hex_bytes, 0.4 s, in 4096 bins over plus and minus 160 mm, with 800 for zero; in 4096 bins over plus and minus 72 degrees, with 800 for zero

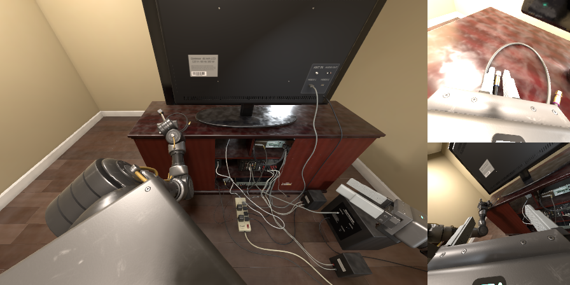R 345 324 197, -51 7 85, 79 43 44, 110. L -292 515 758, -30 47 83, 94 0 33, 19. Head 45 41. Camera 1160, 0 66 75, 100 0 0

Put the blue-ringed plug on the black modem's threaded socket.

8008008008008008000008048017FD800800800FFF800800
